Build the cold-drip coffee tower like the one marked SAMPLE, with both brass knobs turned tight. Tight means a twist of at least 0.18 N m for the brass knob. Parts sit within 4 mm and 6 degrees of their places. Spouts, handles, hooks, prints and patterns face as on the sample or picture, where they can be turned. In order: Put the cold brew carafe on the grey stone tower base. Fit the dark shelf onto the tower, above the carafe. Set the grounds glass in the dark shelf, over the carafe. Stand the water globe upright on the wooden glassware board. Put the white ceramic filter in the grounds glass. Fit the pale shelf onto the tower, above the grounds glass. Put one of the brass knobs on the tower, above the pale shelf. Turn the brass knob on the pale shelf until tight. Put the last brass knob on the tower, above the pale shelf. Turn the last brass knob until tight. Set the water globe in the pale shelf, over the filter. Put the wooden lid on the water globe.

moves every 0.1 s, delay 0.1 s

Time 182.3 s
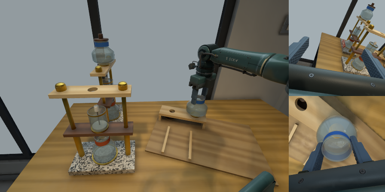C528 R561583389501600500584499554053e592529320 L396549279507506600599484494110e406609186 E472529

R499472500
R499471500
R494470498
R488468495501501500500
R479466491504505500500e497484497
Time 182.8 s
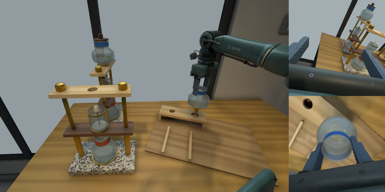C528 R561570389500600500584499554053e591525320 L396549279507506600599484494110e405609186 E472529

R473465489507510500500e500483493
R471468489509514501500
R472473490509516502500
R474477490509516504500
R473477490510516505500
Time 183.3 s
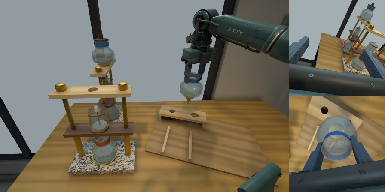C528 R548554384501599512593495536053e590518318 L396549279507506600599484494110e406609186 E472529

R473477490510516506500
R472477490509516506500
R472477490508515507500
R471477489508515508500
R471477488506515510500e494486496
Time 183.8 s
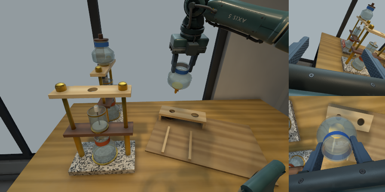C528 R533542378496595530600501508053e590514316 L396549279507506600599484494110e406609186 E472529

R470477487505515511500
R469477487503516511500
R468477486501516511500
R468477486498516510500
R469478485496516510500
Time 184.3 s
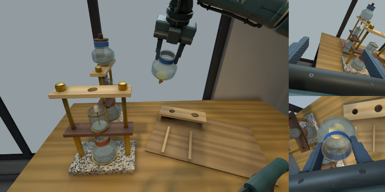C528 R517530371488591539596520481053e584507315 L396549279507506600599484494110e406609186 E472529

R468478485494516510500
R469479485493515508500
R471480484492515506500e471481497
R471481484490515505500e469481496
R472482484490515504500
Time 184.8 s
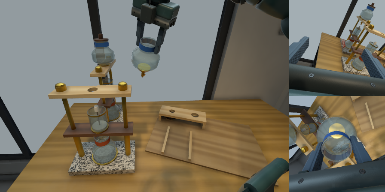C528 R501519363485593532582530452053e571498315 L396549279507506600599484494110e406609186 E472529

R472483485489515502500
R474485485489515500500
R474486484489515499500
R475488484490516498500
R475489484491516497500
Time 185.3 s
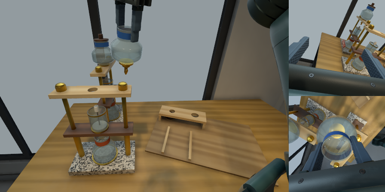C528 R486511355489598516564520426053e551491313 L396549279507506600599484494110e406609186 E472529

R475492483491516497500
R473496481492516496500
R470501479494513496500
R468506477495509496500e464501487
R473509480e477500489
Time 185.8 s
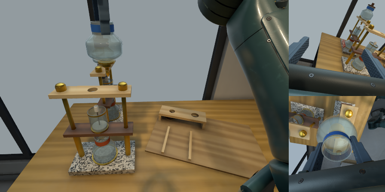C528 R472508345498600503541504409053e529490309 L396549279507506600599484494110e406609186 E472529

R481510486e490500495
R491507493500500500500e498500499
R496503498e499500500
hold
hold
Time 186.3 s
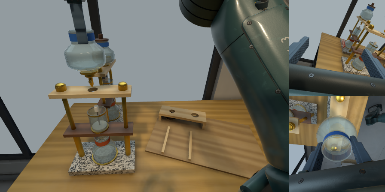C528 R463512339500600501538501407053e523490306 L396549279507506600599484494110e406609186 E472529

R500504500500501500500
R500509500
R500513500
R501515500500500501500
R500519500
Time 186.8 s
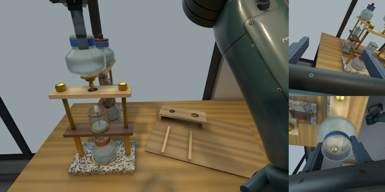C528 R463516339500600501537501407053e525490308 L396549279507506600599484494110e406609186 E472529

R500521500
R500518500
R501512500
R500506500
hold
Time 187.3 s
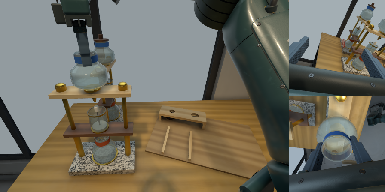C528 R463525339499600501537501407054e530491311 L396549279507506600599484494110e406609186 E472529

hold
R500502500500500500512
hold
hold
hold
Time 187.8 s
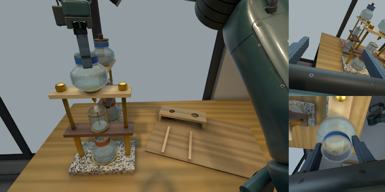C528 R463526339499600501537501407065e530491311 L396549279507506600599484494110e406609186 E472529

hold
hold
R500487500
R501475501
R508476503
R518487505500499500500
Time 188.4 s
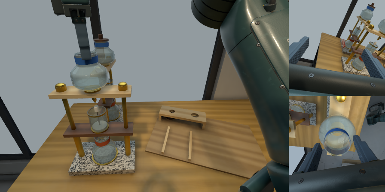C528 R464519339499600501537501407066e529491310 L396549279507506600599484494110e406609186 E472529

R528496509501497501500
R534502510501494502500
R533507509501488502500
R531510508501483502500
R528511506503481500500e533504504
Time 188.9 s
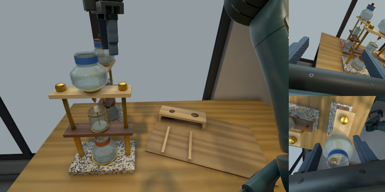C528 R479519344496600502549503413066e543490312 L396549279507506600599484494110e406609186 E472529

R526511505504481499540e530504502
R526512505505482498540e528505502
R526513506506482497539
R527514506508483495500
R526514505508484494500
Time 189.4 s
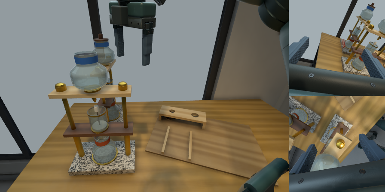C528 R492525347497600509573508432089e559493314 L396549279507506600599484494110e406609186 E472529

R525514505509485492500
R525514505509486490500
R525515505509487489500
R525515505509488488500
R525515505508488487500
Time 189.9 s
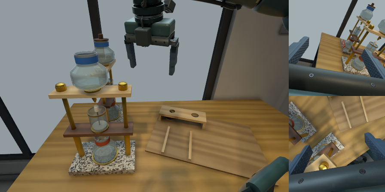C528 R506533350509596527591503458110e571496314 L396549279507506600599484494110e406609186 E472529

R524514505508489486500
R523514505507490485500e509501496
R523515504507491484500
R522514504506491484500
R522514504505491483500
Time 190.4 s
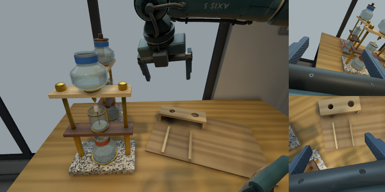C528 R519541352528586543595482475110e577497312 L396549279507506600599484494110e406609186 E472529

R521514504504492483500
R520515503503492482500
R519515504502492482500
R518514504502492483500
R516514505501492483500e498500502
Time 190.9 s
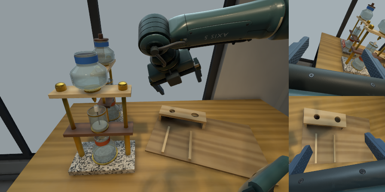C528 R530548354545571554588454487110e578499313 L396549279507506600599484494110e406609186 E472529

R515515505500492483500e496500502
R513515506500491483500e495501503
R512515507499491483500
R510516508498490483500
R508517509498489484500
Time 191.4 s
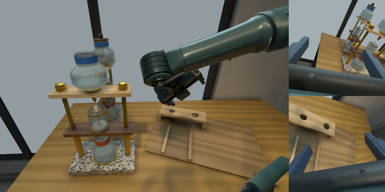C528 R536555357555557561572431499110e576500315 L396549279507506600599484494110e406609186 E472529

R506518511498489485500
R504519512497488485500
R501520514497487485500
R500520516497487486500e496513511
R497522518497486488500e500520513
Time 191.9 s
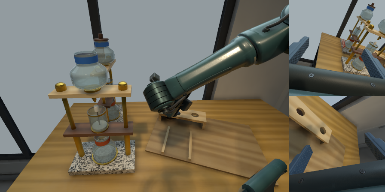C528 R539566364555542572545412516110e572503319 L396549279507506600599484494110e406609186 E472529

R494524521497485489500e503524514
R490525523497484489500e503524513
R488527525498483491500e503526512
R486532529498484493500e504532513
R485535532498487495500e502538514
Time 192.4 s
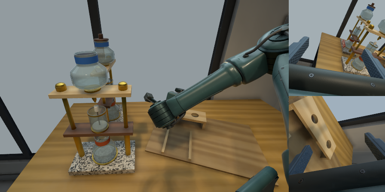C528 R535580376541536584520407530110e573515325 L396549279507506600599484494110e406609186 E472529

R487533529498493497500e501537512
R491526522499497500500e498532509
R496514512e500519504
R499504504
hold
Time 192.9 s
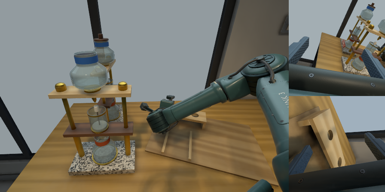C528 R530592387535536586514407534110e573531331 L396549279507506600599484494110e406609186 E472529

R499500500
R500501502500500500500
R501505511501501499500
R502510520503501498500
R504511524505501498500e493515505
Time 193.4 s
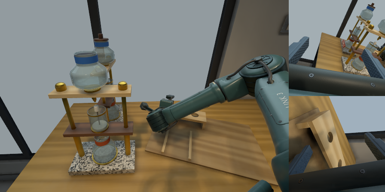C528 R530593390536535587514406532110e572531331 L396548279507506600599484494110e405609186 E472529

R507508523506500498500e499517503
R508504519505500498500e502511501
R507501515504500498500
R505499513503500499500
R505500512503500499500
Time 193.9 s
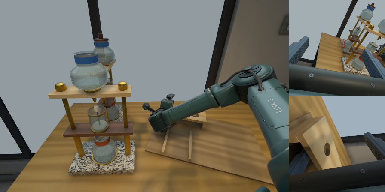C528 R533596401537526589510403524110e570537333 L396549279507506600599484494110e406609186 E472529

R505500512503500499500
R504500512503500499500
R505500512503500499500
R505500510503500499500
R503500506
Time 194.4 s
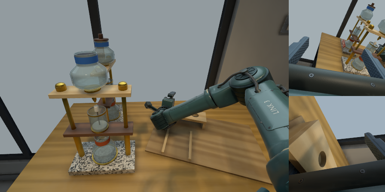C528 R536596407538521590509402519109e569539333 L396549279507506600599484494110e406609186 E472529

hold
hold
hold
R496500490497500501500
R492500480495500502500
R489499474494500502500
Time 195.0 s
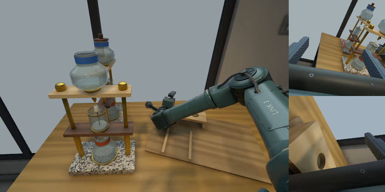C528 R536596407538521590509402519110e570539333 L396549279507506600599484494110e406609186 E472529

R488498472493500503500
R487492469491500504500
R487487468491500504500
R490485475492501503500
R496487486493503503500
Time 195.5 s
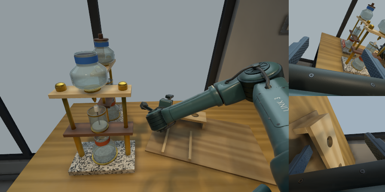C528 R530594393536534587514406531110e573535332 L396549279507506600599484494110e406609186 E472529

R500491495495505503500
R501495499496506503500
R501498501496507503500
R502499501495507504500
R502499501495507504500e498495500
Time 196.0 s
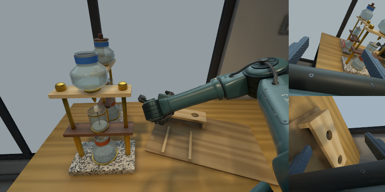C528 R528589388540546579523411540110e573532331 L396549279507506600599484494110e406609186 E472529

R502499501496507504500
R502499502496507504500
R502500502496507505500
R503500502495508505500
R502500502495509506500
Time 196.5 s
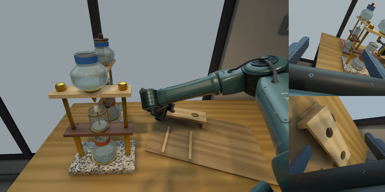C528 R530589388546556569535417543110e572531331 L396549279507506600599484494110e406609186 E472529

R503500503495510506500
R503500504495511507500
R503501505494511508500
R503501505494512509460
R504501506495513510460
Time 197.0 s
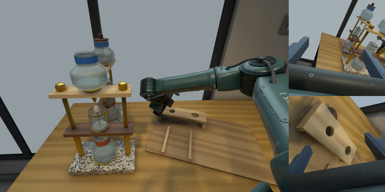C528 R531589390550568554553427543110e571532332 L396549279507506600599484494110e406609186 E472529

R504502507495514511460
R504502508495515512460
R504502508496515512460
R503503509497515512461
R503504509497514512500
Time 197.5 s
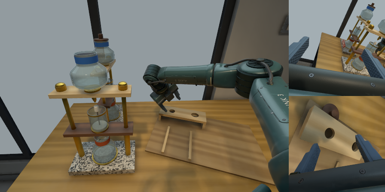C528 R533590394546582535576444532070e569534332 L396549279507506600599484494110e406609186 E472529

R503503510498514512500
R503503510499514512500
R503503511499515512500
R503503512500515513500
R502504512501515513500
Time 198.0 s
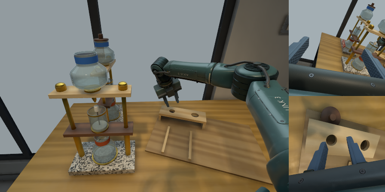C528 R535592399534592521592464511040e568536333 L396549279507506600599484494110e406609186 E472529

R503504511501514512500
R503504512502514512500
R503505512502515512500
R503506512503514512500
R501506512503513511500
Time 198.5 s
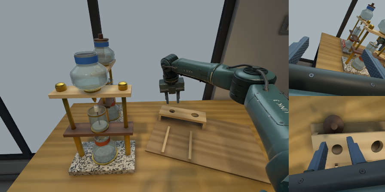C528 R536594405517597516598486485040e568539333 L396549279507506600599484494110e406609186 E472529

R503508512503510508500
R503509512502507505500
R503507508502503503500
R501503503501501501500
hold
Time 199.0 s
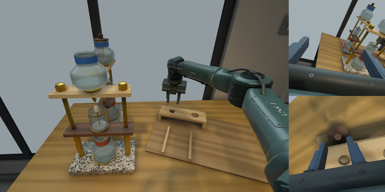C528 R538598411506598518595500469040e568542334 L396549279507506600599484494110e406609186 E472529

hold
R501509502
R503518504
R503524504499500500500
R502523504
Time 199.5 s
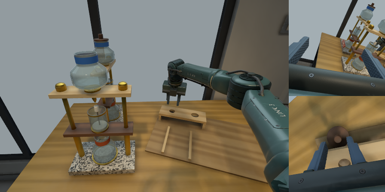C528 R538601412506598518595500469040e568544334 L396549279507506600599484494110e406609186 E472529

R501518503
R501512503
R500505501
hold
hold
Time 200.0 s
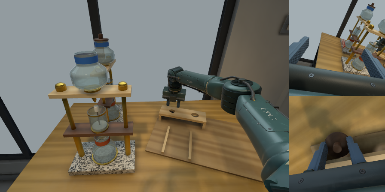C528 R539610413506598518595500469040e565548335 L396549279507506600599484494110e406609186 E472529

R500500500500500500460
hold
R500500500
hold
hold
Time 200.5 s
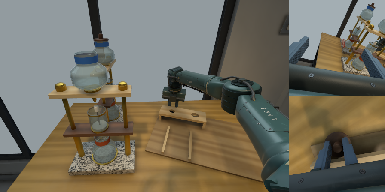C528 R539610413506598518595500469024e565548335 L396549279507506600599484494110e406609186 E472529

hold
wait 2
R501499503
R501497506
R502491508
R503484510
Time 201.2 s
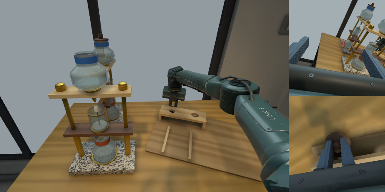C528 R539609414506598517595500469016e563548335 L396549279507506600599484494110e406609186 E472529

R503473509
R499465504
R492457493501499500500
R484453483503499500500
R481454478505498500500e528474492
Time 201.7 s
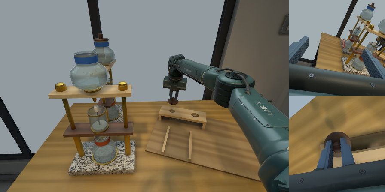C528 R540597417506598518595500469016e560541335 L396549279507506600599484494110e406609186 E472529

R477456476505497501500
R474456475506495501500
R473456475507493501500
R473458475508492502500
R472459475507492502500
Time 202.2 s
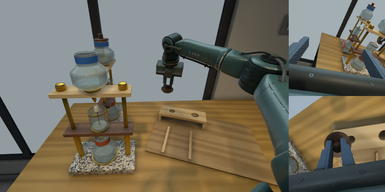C528 R526570404503595530597504477016e572530331 L396549279507506600599484494110e406609186 E472529

R472459475506492501500
R470459474505491501500
R470460473504491501500
R471460473503491501500
R470461472501491501500
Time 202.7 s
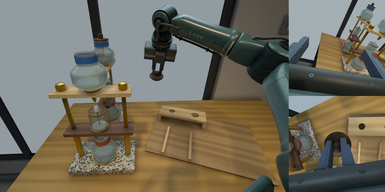C528 R511548390495592540599508493016e573522328 L396549279507506600599484494110e406609186 E472529

R470462471499491500500e482478497
R470462471498491499500e477476496
R470462470496491498500e473476495
R469463469495491498500
R469464468494491497500
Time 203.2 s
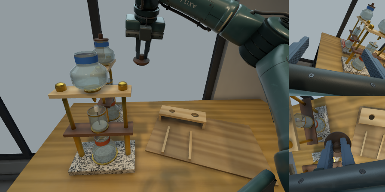C528 R496528375490592537599508509016e563511327 L396549279507506600599484494110e406609186 E472529

R468467467493491496500e463471485
R468469466492492495500e461466478
R466473464493493495500e460467473
R465480463494494496500e459472473
R465490464495496497500e465483478
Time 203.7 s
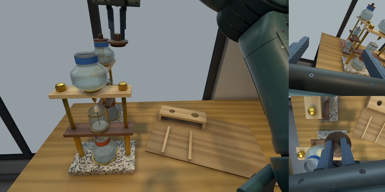C528 R479511357492597524597502523016e543496318 L396549279507506600599484494110e406609186 E472529

R467499466497498498500
R474508473
R482512482499500499500
R492509491
hold
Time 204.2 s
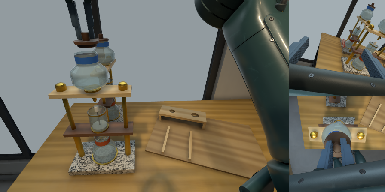C528 R464511341495598519596500527016e531491311 L396549279507506600599484494110e406609186 E472529

R500500500
hold
R500501501
R500504501
R500508501
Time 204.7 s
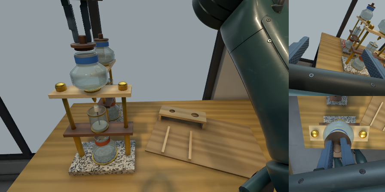C528 R463512340495598518596500527016e530491311 L396549279507506600599484494110e406609186 E472529

R500510501
R500510501
R500506500
hold
R500501500
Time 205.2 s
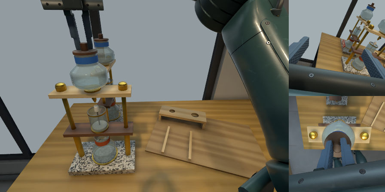C528 R463516341495598518596500527016e532492313 L396549279507506600599484494110e406609186 E472529

hold
R500501500500500500514
hold
hold
hold
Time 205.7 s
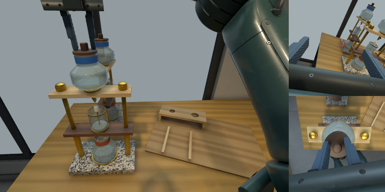C528 R463516341495598518596500527030e532493313 L396549279507506600599484494110e406609186 E472529

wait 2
R501488498
R504477495501500501500
R512475486503500503500
R522480478506500506500
R528484474510500510500
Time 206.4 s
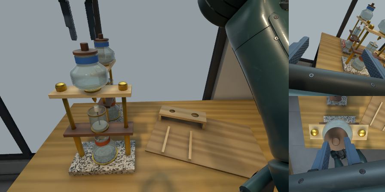C528 R465509338493598520596501527030e534490311 L396549279507506600599484494110e406609186 E472529

R529486474512500512500
R526490476508500510500
R521493479504500505500e532497492
R512497487
hold
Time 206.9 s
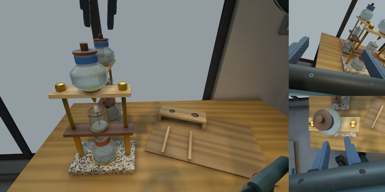C528 R479503325478591535595513528030e558487308 L396549279507506600599484494110e406609186 E472529

hold
R500500501
hold
R500500500
hold
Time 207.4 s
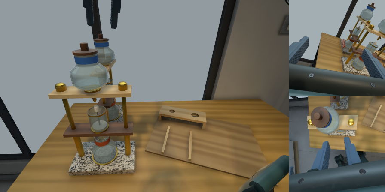C528 R480502324478591535595512528030e559486307 L396549279507506600599484494110e406609186 E472529

hold
hold
hold
hold
hold
